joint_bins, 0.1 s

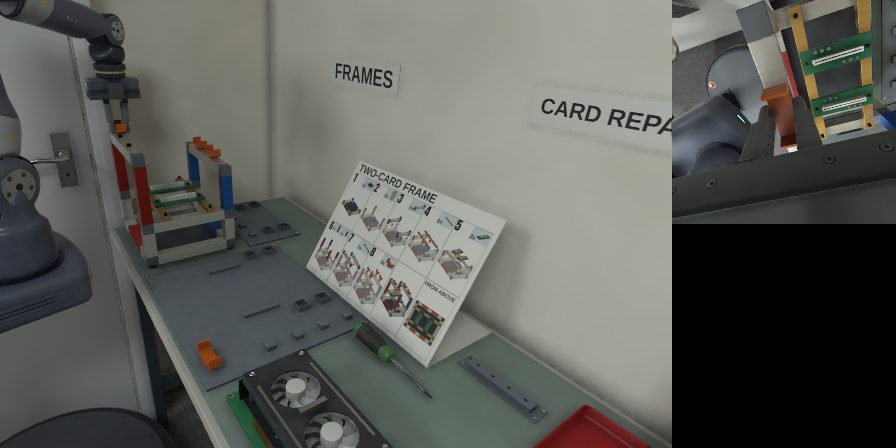R joints -29 8 95 0 77 -49, 358 166 302, 0 1 -100, 98 -21 0, 21. Torso joints 516. Base. Camera -63 -953 547, 68 61 -41, 68 -73 5

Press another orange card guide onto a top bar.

128 128 129 128 127 128 0 128 128 128 128
